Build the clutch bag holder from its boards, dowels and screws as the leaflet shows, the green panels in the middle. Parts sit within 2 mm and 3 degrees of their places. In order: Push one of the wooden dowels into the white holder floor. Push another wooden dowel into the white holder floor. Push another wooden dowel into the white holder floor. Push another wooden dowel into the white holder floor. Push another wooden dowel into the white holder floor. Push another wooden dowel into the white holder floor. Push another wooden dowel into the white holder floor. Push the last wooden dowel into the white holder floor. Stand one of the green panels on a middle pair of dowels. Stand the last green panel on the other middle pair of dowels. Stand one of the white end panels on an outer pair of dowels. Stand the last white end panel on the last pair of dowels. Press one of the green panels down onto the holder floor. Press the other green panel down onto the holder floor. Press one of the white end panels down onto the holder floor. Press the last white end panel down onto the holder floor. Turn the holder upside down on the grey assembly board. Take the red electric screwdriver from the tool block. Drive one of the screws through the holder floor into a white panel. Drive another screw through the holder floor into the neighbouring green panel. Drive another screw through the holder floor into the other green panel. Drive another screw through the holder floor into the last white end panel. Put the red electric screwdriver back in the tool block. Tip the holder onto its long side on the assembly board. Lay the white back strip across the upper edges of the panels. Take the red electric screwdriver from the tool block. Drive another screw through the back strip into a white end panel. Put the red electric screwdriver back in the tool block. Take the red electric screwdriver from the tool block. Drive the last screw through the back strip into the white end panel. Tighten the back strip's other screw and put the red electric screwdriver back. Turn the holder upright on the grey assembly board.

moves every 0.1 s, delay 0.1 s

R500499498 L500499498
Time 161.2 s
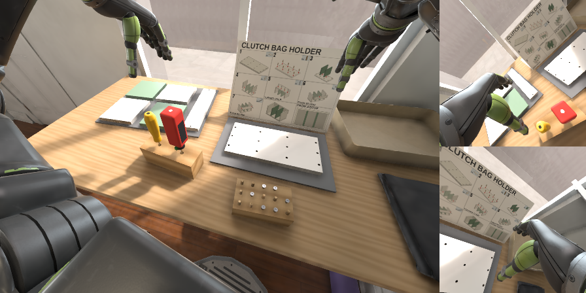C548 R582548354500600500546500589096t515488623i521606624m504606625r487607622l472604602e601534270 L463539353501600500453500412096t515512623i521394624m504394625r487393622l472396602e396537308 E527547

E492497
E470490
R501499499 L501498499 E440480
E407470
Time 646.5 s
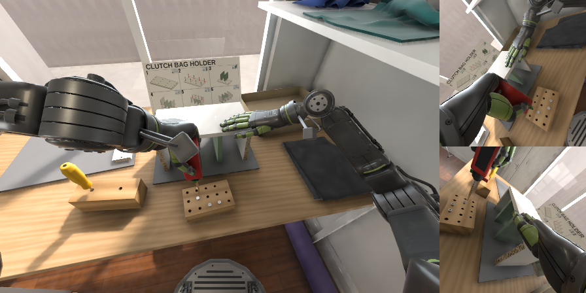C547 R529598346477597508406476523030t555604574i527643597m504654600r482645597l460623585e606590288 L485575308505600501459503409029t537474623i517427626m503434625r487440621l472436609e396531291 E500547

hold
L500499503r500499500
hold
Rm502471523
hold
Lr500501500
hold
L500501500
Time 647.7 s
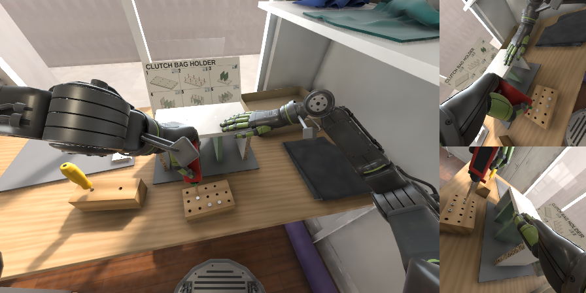C547 R529598346477597508406476523030t555604574i527643597m504654600r482645597l460623585e606590288 L485577307504600500459501409029t537474623i517427626m503434625r487440621l472436609e396532292 E500547

hold
Lr500501500
hold
Ri500490510
Rm502471524 L500501502
L499504503m500508497r500499500
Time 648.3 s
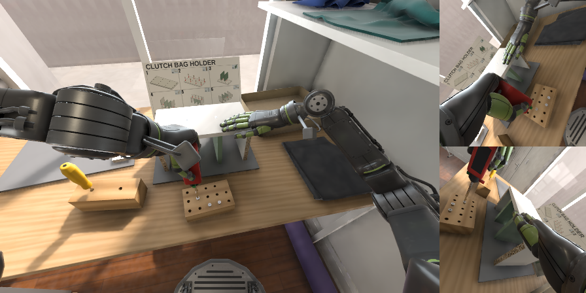C547 R529598346477597508406476523031t555604574i527644596m504655600r482645597l460623585e606590288 L484578307503600499459501409029t537474623i517427626m503434625r487440621l472436609e396532292 E500547

L499505503
L499505503e499500499
Rr500497504 L499507502
Rm501470524 L500508501m501507497r500501500
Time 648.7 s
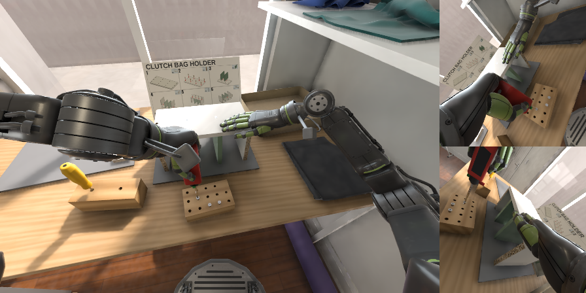C547 R529598346477597508406476523031t555604574i527644596m504655600r482645597l460623585e606590288 L484580307503600500459501409028t537474623i517427626m502435624r487439621l472436609e396532292 E500547

L500509501
Rr500498502
Lt483469490i503523494m502506498r500499500
Ri500490511
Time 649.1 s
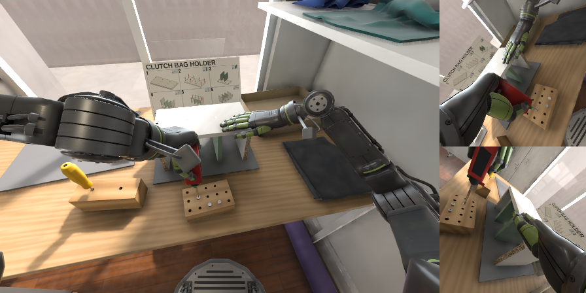C547 R529598346477597508406476523031t555604574i526644596m504655600r482645597l460623585e606590288 L484580308504600500459502409028t538474622i517427626m503435624r487440621l472436609e396532292 E500547

Rm502470524r500496504
Lt486468489r500501500
Ri501491510 L498506501
Ri501490510 L499502501
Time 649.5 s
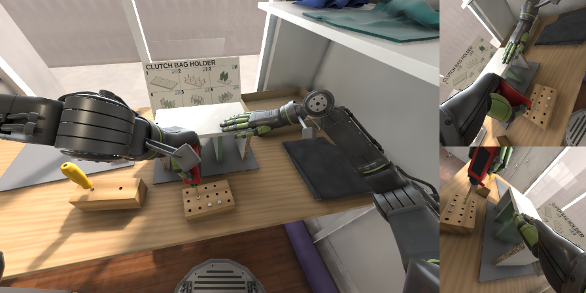C547 R529598346477597508406476523031t555604574i526644597m504655600r482645597l460623585e606590288 L484580308504600500459501409032t531476624i519426626m504432625r487440621l472436609e395532292 E500547

L499497501
Rr501496504 L500490501m500511496r500499500
Ri500491509 L500481502
Ri500491509 L500474502t496466488r500501499
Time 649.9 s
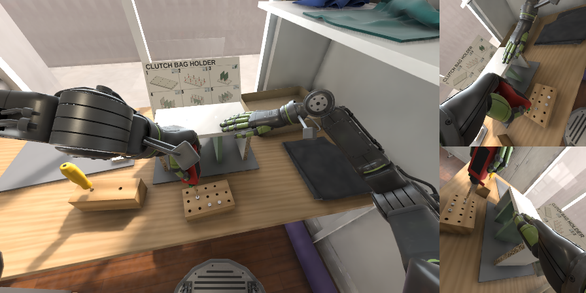C548 R529598346477597508406476523031t555604574i527644597m505655600r483645597l460623585e606590288 L484578307503600499459500409034t526477624i520426626m504430626r487439621l472436609e396531292 E500547

Rr500496505 L500472502r501503499
Ri500490509 L500475501
L500482501
Lt498466487
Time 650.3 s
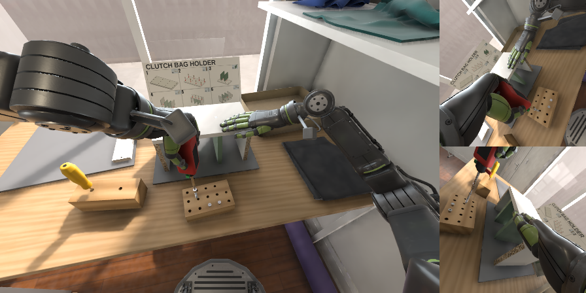C547 R529598346477597508406476523030t555604574i527643597m505655600r483645597l460623585e606590288 L484566307503600499459501409034t526477624i520426626m503430625r488439621l472436609e396526289 E500547

Ri500490510 L500498502
Ri500489510
hold
hold
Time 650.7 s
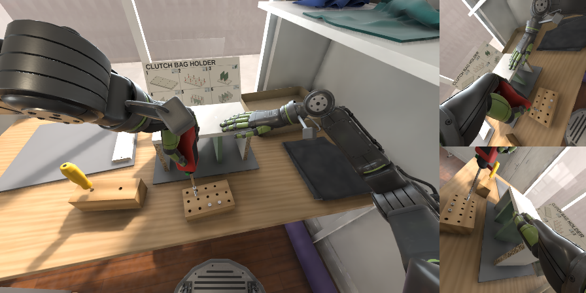C547 R529598346477597508406476523030t555604574i527643597m505655600r483645598l460623585e606590288 L484565307503600499459501409033t527477624i520426626m503430625r488439621l472436609e396526289 E500547

Ri499488511 L497488506500499500500
Rm501470523r499496504 L493476512500498500500t498466487r500501500e496492492
L488466520500497500500e495492490
Ri499488511m501470523 L484462527500497500500e495494491
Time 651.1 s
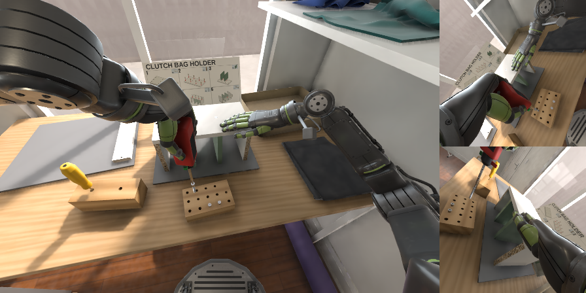C547 R529598346477597508406476523030t555604574i527643597m504654601r482644598l460623585e606590288 L482559310503600499460501408033t528476624i520426626m503431625r488439621l472436609e395523287 E500547

L481461531499497500500t497467488r500499500
Ri500488512 L480463533499497500500
Rr500497503 L479467535500497500500
Ri500489511 L478470537t497467488r500501500
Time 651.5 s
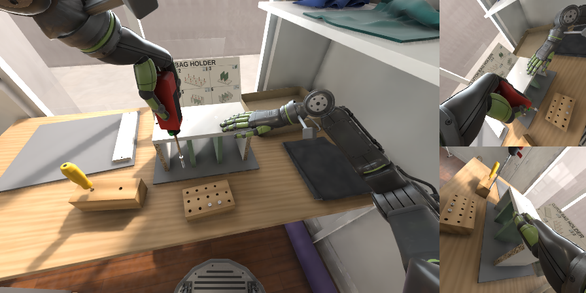C547 R529598346477597508406476523030t555604574i527643597m504654601r482644598l460623585e606590288 L474542323503600499464500407033t529476624i520426626m503431625r488439621l472436609e394522285 E500547

Ri500490510 L476473539500497500500
L475476541500496500500
Ri500490510 L474480542500496501500t497467488r500499500e506496503
Rm502471523r500498503 L474485542500497501500e507496504
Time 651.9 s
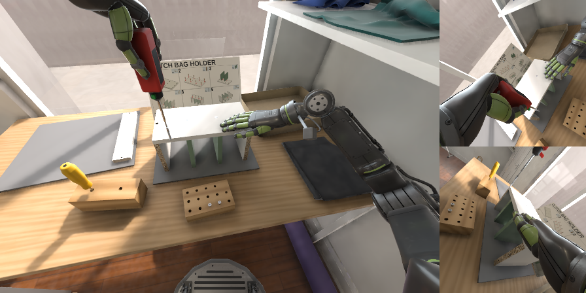C548 R529598346477597508406476523030t555604574i527643597m504654601r482644598l460623585e606590288 L463531339504600498469500405033t529476624i520426626m503431625r488440621l472436609e397521287 E500547

Ri500491510 L473492543501497500500e506500507
L474500542501496500500t497467488r500502500e506503508
Ri500491509r500498502 L480508532500496500500
L488512520500497500500
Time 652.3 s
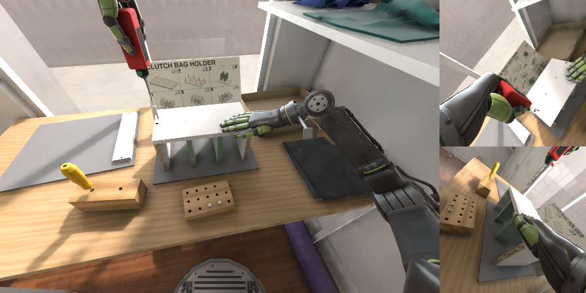C548 R529598346477597508406476523030t555604574i527644597m505654601r482645598l460623585e606590287 L452529357504600499473500404033t530476624i520426626m503431625r488440621l472436609e399522290 E500547

Ri500490510 L495508510r500498500
Ri500491508
Rr500498502 L500499501
Ri500492508 Lr500502499
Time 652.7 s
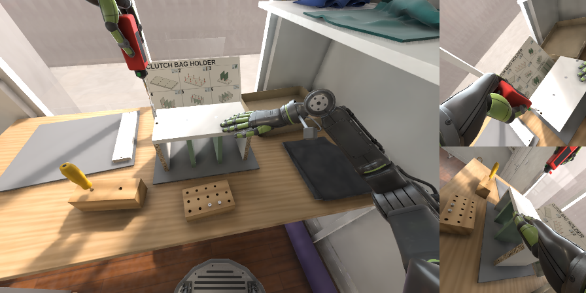C548 R529598346476597508406475523030t555604574i527643598m505654601r482645598l460623585e606590287 L450532360504600499475500403032t530476624i520426626m503431625r488439621l472436609e399523290 E500547

Ri500492507
Ri500492507
Ri500493506 L501499500
Ri500494505m501471523
Ri500495504
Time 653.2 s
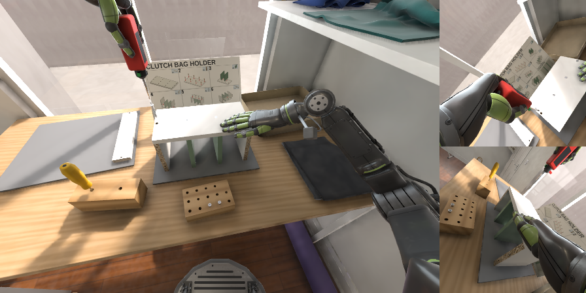C548 R529598346477597508406475523030t555604574i527643598m505654601r482645598l460623585e606590288 L450532360504600499475500403032t530476624i520426626m503431625r488440620l472436609e399523290 E500547

Ri500496503
Ri500497502r500499502
Ri500498501m501470523
Ri500497501r500498502
Ri500499499r500499501
Ri500500498r500498502 L500500500
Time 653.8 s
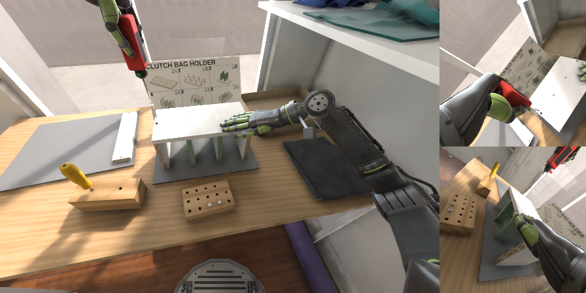C548 R529598346477597508406476523031t555604574i527645595m505655600r482646597l460623585e606590287 L450532360504600499475500403032t530476624i520426626m503431625r488440620l472436609e399523290 E500547

Rr500498502 L501505497
Ri500499500 L500509494
Ri500497502r499496504 L500510496
Ri500497503m500468526r499495505 L500509499
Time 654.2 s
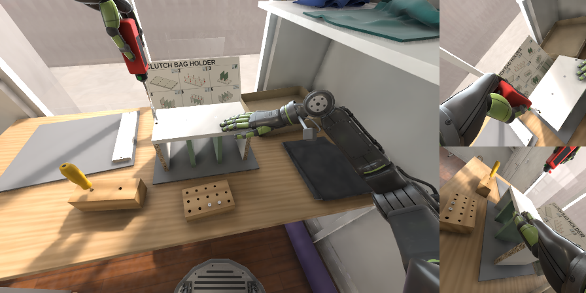C548 R529599346478597508406476523032t555604574i527645592m505657598r483647595l460623585e606590287 L450535358504600499475500403032t530476624i520426626m503431625r488440620l472436609e396525289 E500547

Ri500497504 L500508501
Ri500497504 L500506501
Ri500497505 L500505501
Ri500496505r500495505
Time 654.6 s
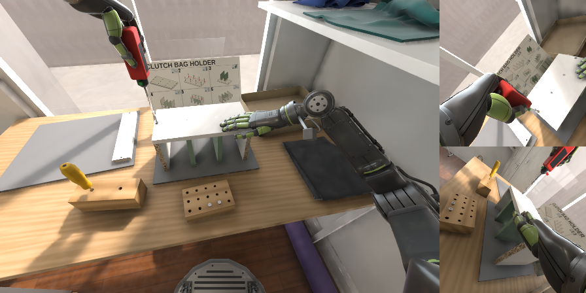C547 R529599346478597508406476523032t555604574i527645593m504656598r482646595l460623585e606590288 L450537358504600499475501403032t531476624i520426626m503432625r488440620l472436609e395526289 E500547

Ri500496505r500495506
Ri500496505r500496505
Ri500496506
Rr500495506
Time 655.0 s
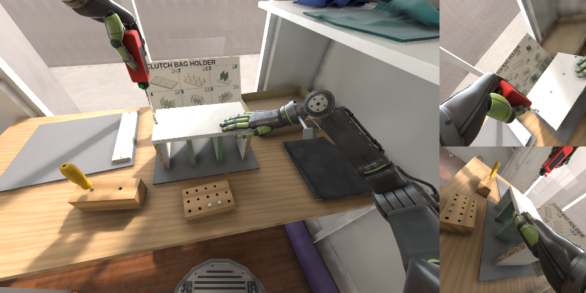C548 R529598346477597508405476522032t555604574i527645594m504656599r482646596l460623585e606590287 L450538358504600499475500403032t531476624i520426626m503432625r488440620l472436609e395527289 E500547

Rr501494507 L500498501
Ri500494507 L499498501
Ri500494507m501469525
Ri500494507r500494507
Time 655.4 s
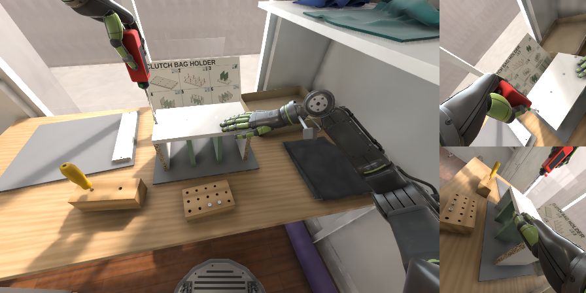C548 R529598346477597508406476522032t555604574i527645595m504656599r482646596l460623585e606590287 L450538358504600499475500403032t531476624i520426626m503432625r488440620l472436609e395527289 E500547

Ri500493508m501469525
Rr500493507 Lt496466487i500524493
Rr500494507 L500501501t496456480i500530490m501514496r500502500
Rr501494507 L500504501t497455478i500531489m501514495
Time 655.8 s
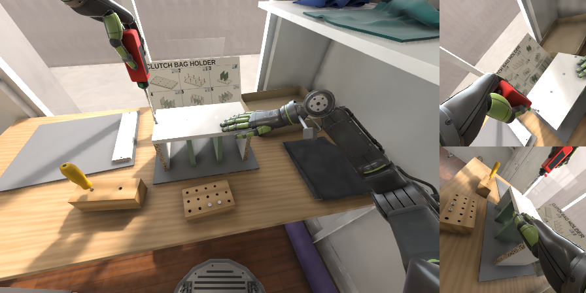C548 R529598346477597508406476522031t555604574i527644596m504655600r482645597l460623585e606590287 L450538358504600499475500403031t531476623i519426626m503432625r488441620l472436609e395527289 E500547

L500506501r500500501
Rr500495505 L500506501t494456479r500496501
Rr500495506 L500505501
Rr500495505 L500503501
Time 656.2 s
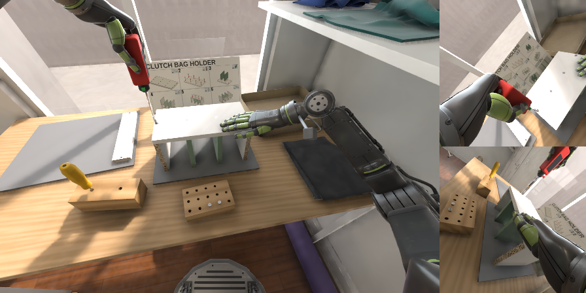C548 R529598346477597508406476522031t555604574i527644596m504655600r482645597l460623585e606590287 L450541358504600499475500403029t534474623i516427626m503434624r488439621l472436609e394528288 E500547

L500503501t491457480r500503499
Rr500494506 Lr500505498
L500504502
Rr501495505 Lt490457480r500499501
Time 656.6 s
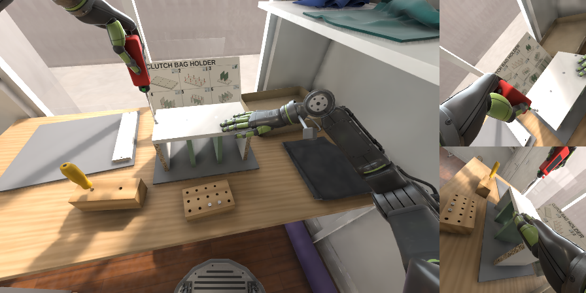C547 R529598346477597508406476523030t555604574i527644597m504654601r482644598l460623585e606590288 L450541358504600499475500403029t534474623i516427626m503434624r488442620l472436609e394528288 E500547

Rr501495504 L500505502
Rr501495504 Lt489457480m502512496r500496501
Ri500494506r501496503 L499506501
Rr500497502 Lt488457480i505531490r500499500
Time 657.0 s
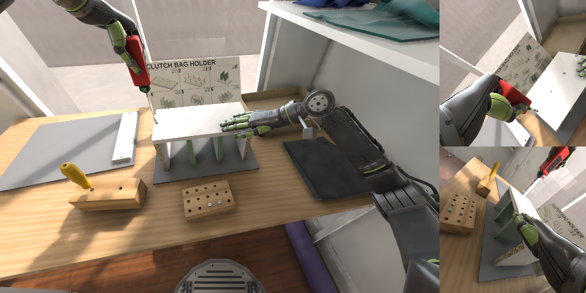C547 R529598346477597509406476523030t555604574i527644597m504654601r482644599l460623585e606590288 L450541358504600500476501403028t534474623i515427625m503434624r488439621l472436609e394529288 E500547

Rr500498501 L500506502r500504499
Rm502470523r500499499 L500507502
Rr500500498 Lt487456479r500502500
Rr500500497 L500508502i500532489r500496501
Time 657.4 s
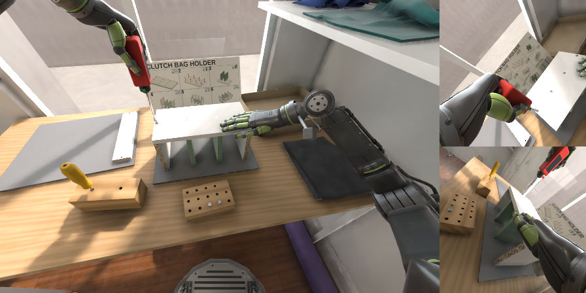C547 R529598346477597508406476523031t555604574i527644596m504655600r482645597l460623585e606590288 L450541358504600500476501403030t534475623i520426626m504433625r488442620l472436609e394529288 E500547

Ri500493507r501498499
L500508502
L500509502t486456479r500503499
Ri500492508r500500502 Lr501505498
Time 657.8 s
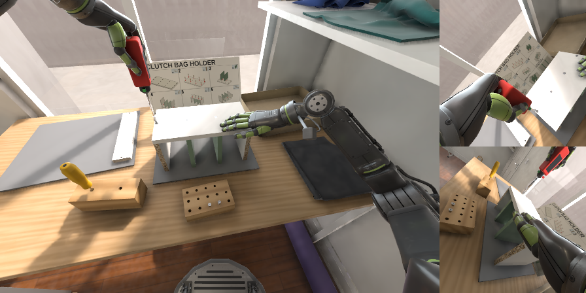C547 R529598346477597508406476523031t555604574i527644595m504655599r483644595l460623585e606590288 L450542359504600500476501403029t534474623i517427626m504433624r487439621l472436609e393529289 E500547

L499509501
Ri500492509 L499510502t485456479r500499500
Rr500499502
Ri500491509r500498503 L499510502r500500501
